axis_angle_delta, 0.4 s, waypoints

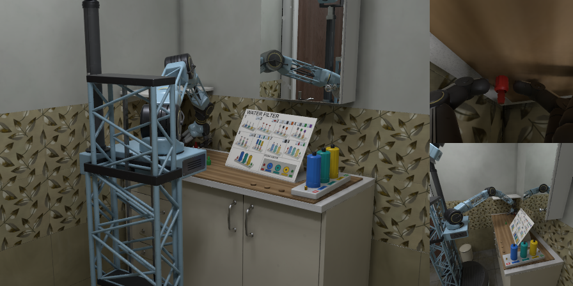R 925 476 879, 27 39 -88, -82 57 0, 36, tips 0 -31 158, 30 129 153, 0 29 160, -30 123 159. Base. Camera -1355 -1180 1493, 81 54 -20, 56 -83 0

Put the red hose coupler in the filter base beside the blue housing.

position: 0.0 0.3 -0.7; rotation: -0.37 -0.89 -0.26 1.9; gripper: 2.5; thumb: 0.0 0.7 0.0; index: 0.0 -0.5 0.5; middle: 0.0 -0.7 0.0; ring: 0.0 0.2 -0.2
base: 0.0 0.0 0.0
